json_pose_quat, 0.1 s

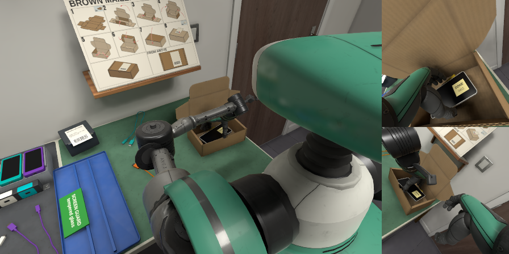R 465 -312 1024, 15 9 -98, 84 52 17, 66, tips 15 6 124, 24 87 126, 7 87 126, -10 40 66, -21 39 60. L 514 -107 898, -1 0 -100, -96 -27 1, 76, tips 15 -1 124, 21 -92 125, 4 -93 125, -12 -92 122, -28 -94 107. Base. Camera -72 279 1502, 70 -32 -64, -43 -90 -2
{"right": {"position": [0.465, -0.312, 1.024], "rotation": [0.044, 0.485, 0.870, 0.076], "gripper": 0.066, "thumb": [0.015, 0.006, 0.124], "index": [0.024, 0.087, 0.126], "middle": [0.007, 0.087, 0.126], "ring": [-0.010, 0.040, 0.066], "little": [-0.021, 0.039, 0.060]}, "left": {"position": [0.514, -0.107, 0.898], "rotation": [0.005, 0.798, -0.602, -0.003], "gripper": 0.076, "thumb": [0.015, -0.001, 0.124], "index": [0.021, -0.092, 0.125], "middle": [0.004, -0.093, 0.125], "ring": [-0.012, -0.092, 0.122], "little": [-0.028, -0.094, 0.107]}, "base": [0.000, 0.000, 0.000]}

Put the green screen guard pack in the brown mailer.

{"right": {"middle": [0.007, 0.088, 0.125], "little": [-0.022, 0.039, 0.059]}, "left": {"position": [0.511, -0.107, 0.931], "gripper": 0.075, "thumb": [0.015, -0.002, 0.124], "middle": [0.004, -0.092, 0.125], "little": [-0.027, -0.094, 0.108]}}
